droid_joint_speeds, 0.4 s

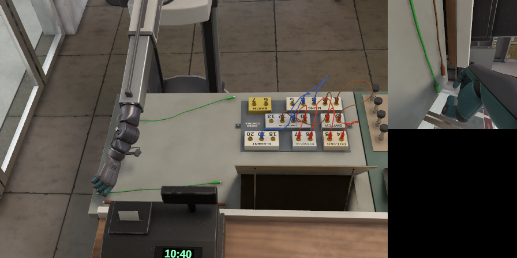R joints 0 74 265 -54 -33 6, 905 -109 39, 17 -72 -68, 97 23 0, 6, tips 17 29 103, 18 65 104, 6 36 86, -9 32 78, -18 32 70. Torso joints 696. Base. Camera 1809 494 1484, -63 -15 -76, -13 99 -9

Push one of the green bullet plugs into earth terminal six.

[-0.10, -0.04, 0.069, -0.39, -0.51, 0.80, 0.91, 0.000, -0.011, 0.007, -0.001, 0.015, 0.007, 0.000, 0.002, 0.005, 0.000, 0.002, 0.004, -0.002, 0.001, 0.005, 0.000, 0.000, 0.000, 0.000]
